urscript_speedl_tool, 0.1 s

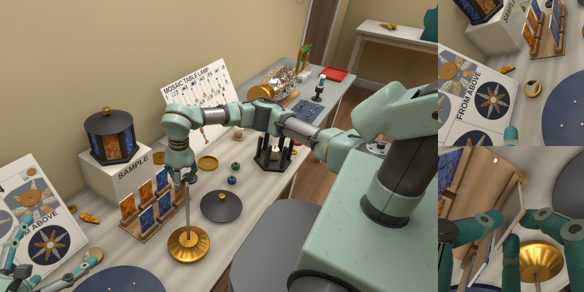R -94 665 677, 0 100 0, 83 0 -56, 19, tips 0 -17 147, 15 9 147, -15 9 147. L -304 529 325, 13 30 94, 99 2 -14, 142, tips 0 82 147, 71 -41 147, -71 -41 147. Base. Camera 767, 3 60 80, 100 -4 0

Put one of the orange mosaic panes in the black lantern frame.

speedl(in_tool([0.000, 0.000, 0.000, 0.00, 0.00, 0.00]), a=5) # right
rq_move(236) # right
set_thumb([0.000, 0.030, 0.000]) # right
set_index([-0.018, -0.012, 0.001]) # right
set_middle([0.018, -0.012, 0.001]) # right
speedl(in_tool([0.000, 0.000, 0.000, 0.00, 0.00, 0.00]), a=5) # left
rq_move(0) # left
set_thumb([0.000, 0.000, 0.000]) # left
set_index([0.000, 0.000, 0.000]) # left
set_middle([0.000, 0.000, 0.000]) # left
set_base([0.000, 0.000, 0.00])
